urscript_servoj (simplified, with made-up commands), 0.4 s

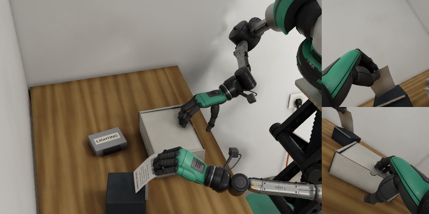R joints 24 47 -55 133 -17 -71 78, 450 -99 74, 44 11 -89, 90 -8 43, 83, tips 15 -1 124, 21 95 125, 4 99 125, -12 95 121, -28 96 107. L joints 32 34 -31 87 -18 13 70, 653 118 171, 68 -59 -43, -44 15 -89, 0, tips 15 -42 123, 19 -53 125, 3 -50 125, -12 -47 120, -27 -49 110. Torso joints 254. Base. Camera 968 1063 1133, -25 -75 -61, -94 33 -1
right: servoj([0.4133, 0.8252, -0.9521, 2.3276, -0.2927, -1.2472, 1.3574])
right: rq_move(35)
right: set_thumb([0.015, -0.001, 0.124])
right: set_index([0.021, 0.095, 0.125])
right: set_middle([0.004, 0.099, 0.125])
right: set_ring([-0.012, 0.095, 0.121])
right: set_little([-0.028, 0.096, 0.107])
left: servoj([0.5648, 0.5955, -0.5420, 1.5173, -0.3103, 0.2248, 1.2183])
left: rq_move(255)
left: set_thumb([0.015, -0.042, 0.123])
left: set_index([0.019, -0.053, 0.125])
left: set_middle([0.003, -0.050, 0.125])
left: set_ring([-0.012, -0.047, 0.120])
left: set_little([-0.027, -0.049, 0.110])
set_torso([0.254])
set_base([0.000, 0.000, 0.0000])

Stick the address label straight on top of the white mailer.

right: servoj([0.5114, 0.8685, -0.9080, 2.3694, -0.0617, -1.2630, 1.2322])
right: rq_move(50)
right: set_index([0.021, 0.094, 0.125])
right: set_middle([0.004, 0.087, 0.126])
left: servoj([0.5660, 0.5965, -0.5430, 1.5183, -0.3099, 0.2236, 1.2196])
left: set_thumb([0.016, -0.065, 0.112])
left: set_index([0.020, -0.036, 0.117])
left: set_middle([0.004, -0.040, 0.120])
left: set_ring([-0.012, -0.047, 0.119])
left: set_little([-0.028, -0.050, 0.110])
set_base([0.000, 0.000, -0.0001])
